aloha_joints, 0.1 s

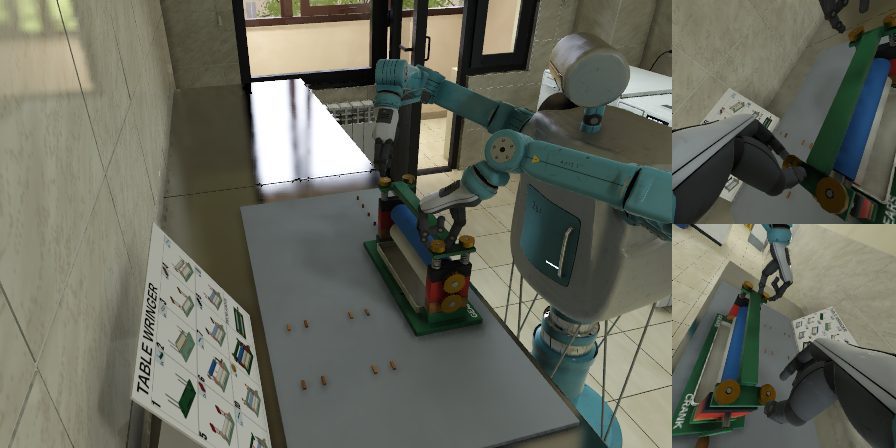R joints 123 49 -87 100 111 -69 -4, 510 -154 240, 1 1 -100, 54 84 1, 22, tips 15 21 124, 15 73 125, 6 43 74. L joints 138 46 -107 112 94 -61 40, 514 149 211, 0 1 -100, -89 46 0, 10, tips 24 -29 124, 15 -64 124, 6 -45 63. Torso joints 242. Base. Camera 889 865 713, -21 -84 -50, -97 25 -2
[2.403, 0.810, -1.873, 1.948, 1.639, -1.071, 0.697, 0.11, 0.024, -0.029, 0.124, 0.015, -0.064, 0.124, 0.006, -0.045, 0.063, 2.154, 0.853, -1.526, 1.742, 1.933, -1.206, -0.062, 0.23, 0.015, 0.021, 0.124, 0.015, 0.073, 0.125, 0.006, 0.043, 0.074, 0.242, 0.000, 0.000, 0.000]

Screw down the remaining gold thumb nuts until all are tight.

[2.381, 0.824, -1.851, 1.932, 1.680, -1.054, 0.597, 0.00, 0.016, -0.059, 0.112, 0.021, -0.037, 0.112, 0.006, -0.044, 0.063, 2.154, 0.854, -1.526, 1.743, 1.933, -1.206, -0.062, 0.23, 0.014, 0.021, 0.124, 0.015, 0.073, 0.125, 0.006, 0.043, 0.074, 0.242, 0.000, 0.000, 0.000]
